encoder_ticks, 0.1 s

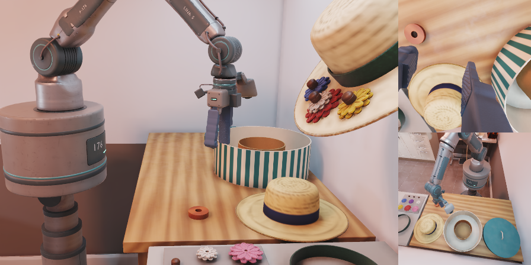R joints 14 42 93 0 44 6, 611 -142 174, 1 0 -100, 35 94 1, 63. Torso joints 218. Base. Camera 734 -1193 467, -17 95 -25, 98 18 1
2206,2523,3108,2053,2554,2116,63,218,0,0,2048

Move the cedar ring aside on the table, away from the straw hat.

2267,2531,3117,2045,2537,2026,69,218,0,0,2048
